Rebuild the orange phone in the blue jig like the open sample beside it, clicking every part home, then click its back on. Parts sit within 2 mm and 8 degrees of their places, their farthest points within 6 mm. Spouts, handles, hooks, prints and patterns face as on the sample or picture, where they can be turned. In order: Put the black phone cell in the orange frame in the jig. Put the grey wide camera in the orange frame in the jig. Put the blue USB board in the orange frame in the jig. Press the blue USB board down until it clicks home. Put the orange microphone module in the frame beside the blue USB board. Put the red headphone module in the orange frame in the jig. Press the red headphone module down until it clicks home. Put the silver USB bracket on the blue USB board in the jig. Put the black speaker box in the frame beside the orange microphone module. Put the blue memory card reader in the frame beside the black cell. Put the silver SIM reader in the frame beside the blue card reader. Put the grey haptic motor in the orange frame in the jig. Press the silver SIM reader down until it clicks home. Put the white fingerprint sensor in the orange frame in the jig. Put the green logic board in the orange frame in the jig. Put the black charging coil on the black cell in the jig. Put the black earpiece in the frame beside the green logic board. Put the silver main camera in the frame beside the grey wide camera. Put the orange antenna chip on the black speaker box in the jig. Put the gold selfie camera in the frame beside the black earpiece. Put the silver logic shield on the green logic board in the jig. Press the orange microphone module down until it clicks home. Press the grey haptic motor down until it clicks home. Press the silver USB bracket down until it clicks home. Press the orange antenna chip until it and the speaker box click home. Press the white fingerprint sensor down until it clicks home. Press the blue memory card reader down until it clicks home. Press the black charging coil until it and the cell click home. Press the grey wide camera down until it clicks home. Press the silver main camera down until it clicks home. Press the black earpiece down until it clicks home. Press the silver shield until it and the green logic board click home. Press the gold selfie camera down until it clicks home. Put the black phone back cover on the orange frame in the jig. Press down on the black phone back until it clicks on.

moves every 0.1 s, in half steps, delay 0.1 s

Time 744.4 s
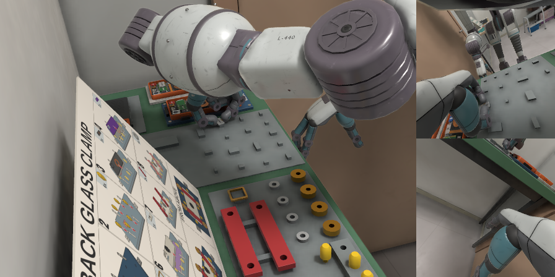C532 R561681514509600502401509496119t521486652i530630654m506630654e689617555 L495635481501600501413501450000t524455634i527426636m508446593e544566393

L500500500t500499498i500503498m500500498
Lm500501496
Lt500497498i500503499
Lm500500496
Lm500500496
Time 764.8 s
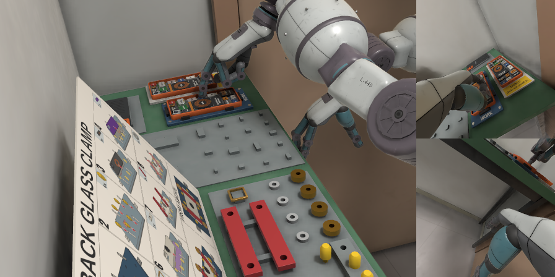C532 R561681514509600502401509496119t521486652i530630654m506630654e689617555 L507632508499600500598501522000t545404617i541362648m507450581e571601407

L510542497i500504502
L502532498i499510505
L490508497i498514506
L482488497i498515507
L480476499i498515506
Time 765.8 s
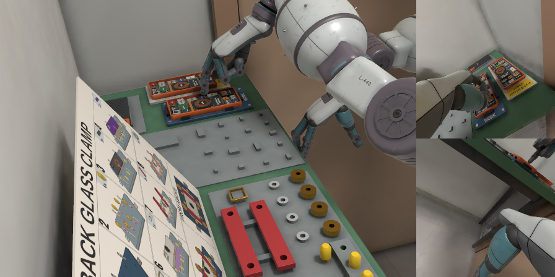C532 R561681514509600502401509496119t521486652i530630654m506630654e689617555 L506628506499600500598501522000t545404617i539371652m507450581e569600405

L505504466i501496498
L504504472
L503508482
L503518492
L508530499
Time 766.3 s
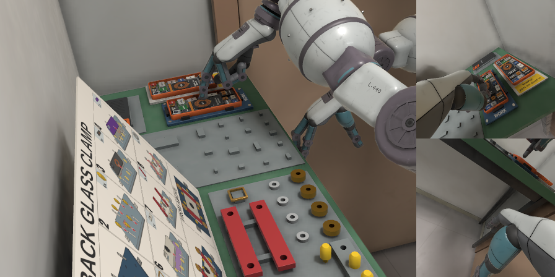C532 R561681514509600502401509496119t521486652i530630654m506630654e689617555 L507628499500600500598500522000t545404617i540364649m507450581e571600398

L516542500
L522552499e521514493
L522562499i500502501e521514493
L514556498i499508504
L505542497i499514507
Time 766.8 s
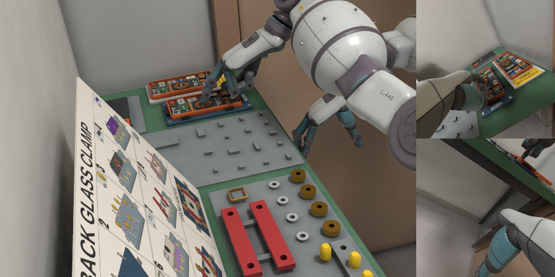C532 R562681514509600502401509496119t521486652i530630654m506630654e689617555 L510634499494600501597506522000t545404617i541352644m507450581e575602396

L488512496i499519509
L474484496i498521510
L472468498i498521510
L474466496i498517507
L460474482i499512504e472476498
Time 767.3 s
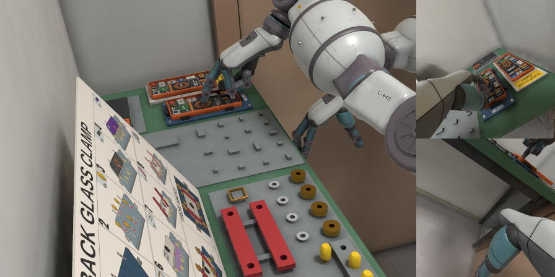C532 R561681514509600502401510496119t521486652i530630654m506630654e689617555 L508631499495600500597505522000t545404617i540363649m507450581e573601397

L442486467i500503500e474472484
L444498466i501493497
L463506476i501491497
L483512489i500493498
L498514498
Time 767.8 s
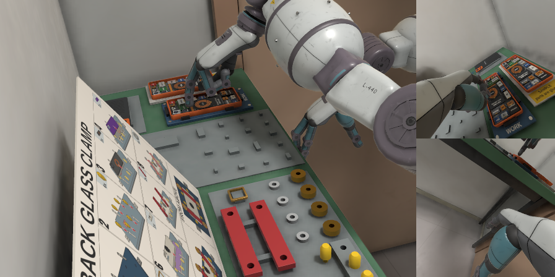C532 R561681513509600502401509496119t521486652i530630654m506630654e689617555 L497628493500600500598500522000t545404617i540367651m507450581e569597395

L514534502
L520550501
L518544499
L508532497i500505502
L490498497i500507503e485492504
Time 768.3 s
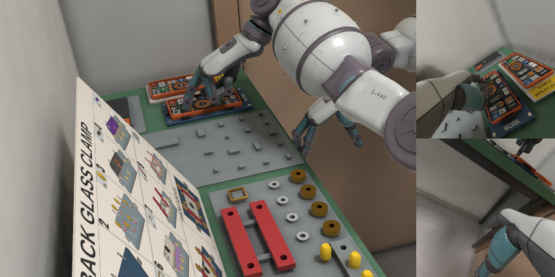C532 R562681514509600502401509496119t521486652i530630654m506630654e689617555 L499633493496600501597504522000t545404617i541356646m507450581e572599394

L478468497i499511505e471480508
L480460499i499509504
L492464501i499506502
Li499501500
L502492500i500499499
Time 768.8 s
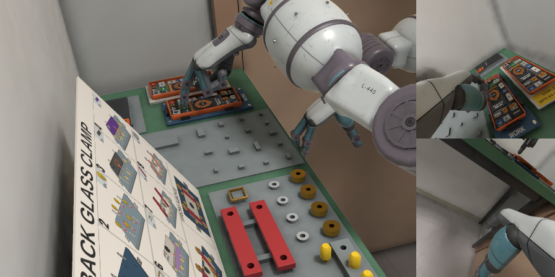C532 R561681514509600502401509496119t521486652i530630654m506630654e689617555 L496627492499600500598500522000t545404617i540366650m507450580e568596394

hold
hold
Li500499500
hold
L498502498500502500500
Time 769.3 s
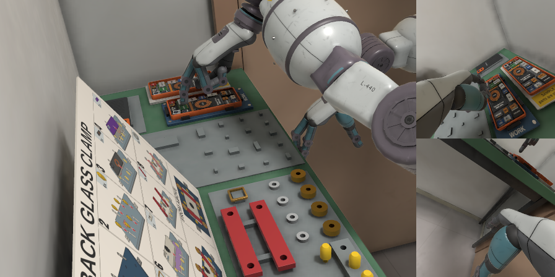C532 R561681514509600502401509496119t521486652i530630654m506630654e689617555 L496626493500600500598500522000t545404617i540364649m507450580e568596395

L488506486500516500500
L476512472500530500500
L470512467500532500500
L476512472500526500500
L488512486502516500500
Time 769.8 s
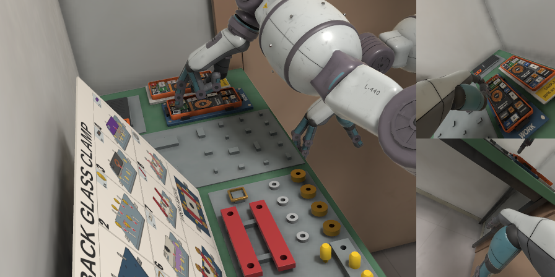C532 R561681514509600502401509496119t521486652i530630654m506630654e689617555 L493628489500600499600500507000t545404617i540364649m507450581e568593387

L499514496
L504512501e503498494
L504510503500496500500
L504506513500482500500
L507510523500468500500
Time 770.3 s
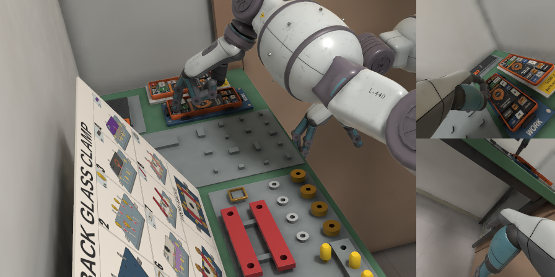C532 R561681514509600502401509496119t521486652i530630654m506630654e689617555 L491630487500600500600500501000t545404617i540363649m507450580e569593385

L504506525498466500500
L503508519498474500500i500502501
L505514509
L508524501
L514536500i500504502
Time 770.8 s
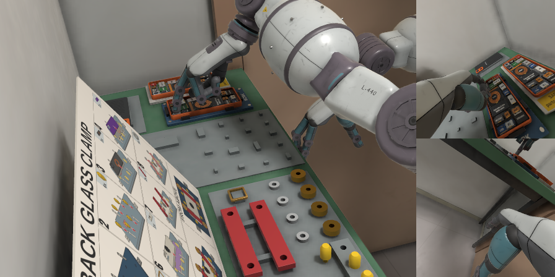C532 R561681514509600502401509496119t521486652i530630654m506630654e689617555 L492631491498600500598502522000t545404617i540362649m507450581e569597394

L516546498499500494500e510512497
L512544500i500508503e506508499
L502534498i500509504
L490510497
L480488497i499515507
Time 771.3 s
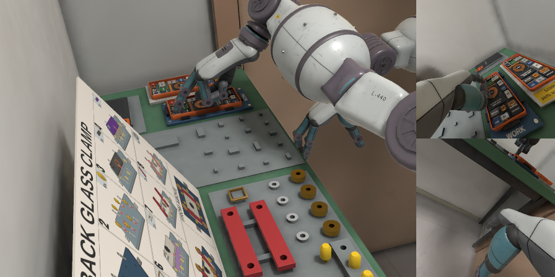C532 R562681514509600502401509496119t521486652i530630654m506630654e689617555 L495634492493600500597507522000t545404617i541352644m507450581e571598393

L478474497i499515506
L482470501i499515506
L488476514i499513504
L492486527i499503501
L494500529i500495498e486494528
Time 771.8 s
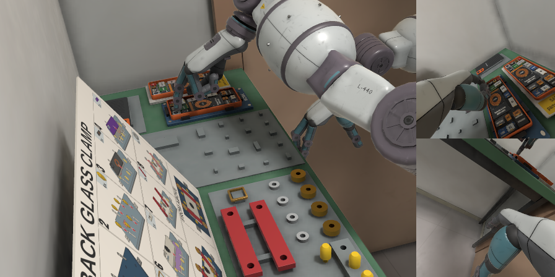C532 R561681514509600502401509496119t521486652i530630654m506630654e689617555 L491628492499600500598501522000t545404617i540371652m507450580e568596395

L497510524i500491497e491496521
L496512514
L501520504i500497499
L512536500
L522552499
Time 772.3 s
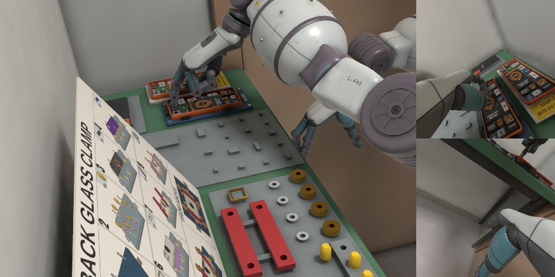C532 R561681514509600502401509496119t521486652i530630654m506630654e689617555 L490630497500600500598500522000t545404617i540364650m507450580e566595400

L521546497
L508532497i500505502
L490498497i499512506
L478466497i499515507e471480508
L480458499i499514506e470476510
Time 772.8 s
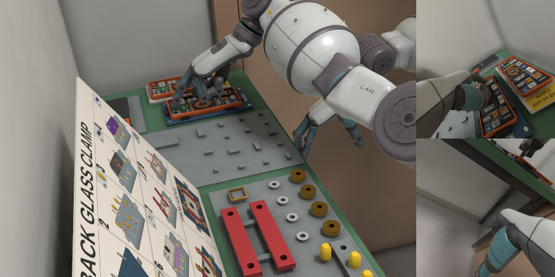C532 R562681514509600502401509496119t521486652i530630654m506630654e689617555 L493633497495600500597505522000t545404617i541355645m507450581e569598399

L490462501i499509503e479482507
L500482500i500499500
Li500496499
Li500495498
hold
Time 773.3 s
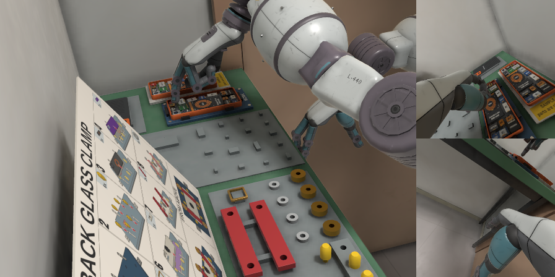C532 R561681514509600502401509496119t521486652i530630654m506630654e689617555 L490627497500600500598500522000t545404617i540365651m507450580e565595400

hold
hold
L513504506500496500500
L523508509500490500500
L527514512500490500500
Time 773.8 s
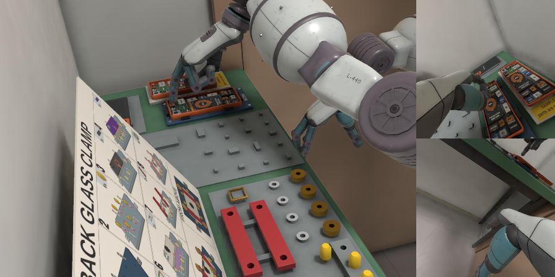C532 R561681514509600502401509496119t521486652i530630654m506630654e689617555 L492627498500600500597500524000t545404617i540364649m507450580e566596401

L519514509500492500500
L511516506
L506514501
L502510498500502500500
L501506496500504500500
